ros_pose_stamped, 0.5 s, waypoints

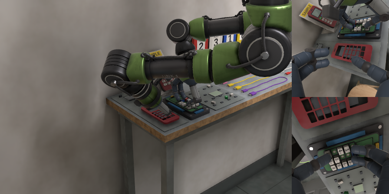R 396 93 24, 12 -2 -99, 97 -21 12, 36, tips 0 -25 126, 12 28 131, -12 28 131. L 394 221 84, 55 -66 -52, -80 -24 -55, 40, tips 0 29 130, 12 -28 131, -12 -28 131. Base. Camera -349 811 534, 72 -54 -42, -61 -79 -3
right_pose: {position: {x: 0.3957, y: 0.0925, z: 0.0237}, orientation: {x: 0.776, y: 0.628, z: 0.040, w: 0.044}}
right_gripper: {position: 0.0359}
right_thumb: {thumb_x: 0.0000, thumb_y: -0.0251, thumb_z: 0.1257}
right_index: {index_x: 0.0115, index_y: 0.0280, index_z: 0.1308}
right_middle: {middle_x: -0.0115, middle_y: 0.0277, middle_z: 0.1307}
left_pose: {position: {x: 0.3944, y: 0.2208, z: 0.0842}, orientation: {x: 0.616, y: -0.615, z: 0.490, w: 0.046}}
left_gripper: {position: 0.0403}
left_thumb: {thumb_x: 0.0000, thumb_y: 0.0294, thumb_z: 0.1299}
left_index: {index_x: 0.0115, index_y: -0.0283, index_z: 0.1308}
left_middle: {middle_x: -0.0115, middle_y: -0.0278, middle_z: 0.1308}
base: {forward: 0.0000, left: 0.0000, turn_left: 0.000}

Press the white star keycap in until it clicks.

right_pose: {position: {x: 0.3945, y: 0.0746, z: 0.0387}, orientation: {x: 0.834, y: 0.548, z: 0.030, w: 0.046}}
right_gripper: {position: 0.0144}
right_thumb: {thumb_x: 0.0000, thumb_y: -0.0151, thumb_z: 0.1297}
right_index: {index_x: 0.0115, index_y: 0.0160, index_z: 0.1308}
right_middle: {middle_x: -0.0115, middle_y: 0.0158, middle_z: 0.1307}
left_pose: {position: {x: 0.3972, y: 0.2212, z: 0.0822}, orientation: {x: 0.619, y: -0.613, z: 0.488, w: 0.043}}
left_thumb: {thumb_x: 0.0000, thumb_y: 0.0297, thumb_z: 0.1300}
left_index: {index_x: 0.0115, index_y: -0.0284, index_z: 0.1308}
left_middle: {middle_x: -0.0115, middle_y: -0.0276, middle_z: 0.1311}
base: {forward: 0.0003, left: -0.0001, turn_left: 0.000}
